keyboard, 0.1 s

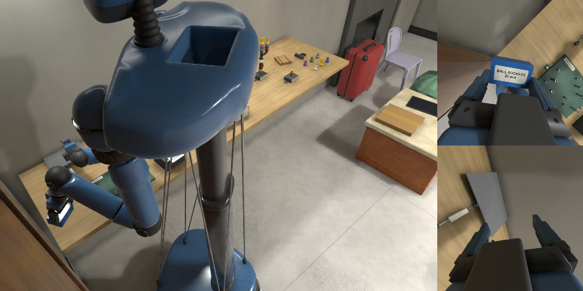R -757 1048 1070, -60 42 68, -28 -91 32, 94. L -622 975 672, -34 94 8, 21 0 98, 85. Base. Camera 2049, -3 70 71, 100 4 0

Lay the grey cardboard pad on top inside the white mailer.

R> a2 f7 w2 L> x2
